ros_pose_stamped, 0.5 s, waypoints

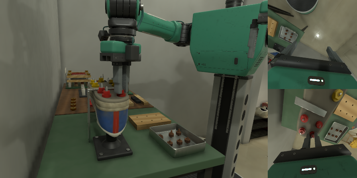R 717 -41 190, 1 1 -100, -99 -15 -1, 15. L 474 253 295, -1 0 -100, 0 100 0, 110. Camera 1001 299 286, -68 -70 -21, -72 69 4
right_pose: {position: {x: 0.7170, y: -0.0407, z: 0.1904}, orientation: {x: -0.758, y: 0.652, z: 0.000, w: 0.005}}
right_gripper: {position: 0.0152}
left_pose: {position: {x: 0.4735, y: 0.2527, z: 0.2952}, orientation: {x: 0.000, y: -1.000, z: 0.000, w: 0.003}}
left_gripper: {position: 0.1100}

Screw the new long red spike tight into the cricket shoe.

right_pose: {position: {x: 0.7170, y: -0.0402, z: 0.1904}, orientation: {x: -0.652, y: 0.758, z: -0.001, w: 0.004}}
right_gripper: {position: 0.0302}
left_pose: {position: {x: 0.4735, y: 0.2529, z: 0.2951}, orientation: {x: 0.000, y: -1.000, z: -0.001, w: 0.003}}
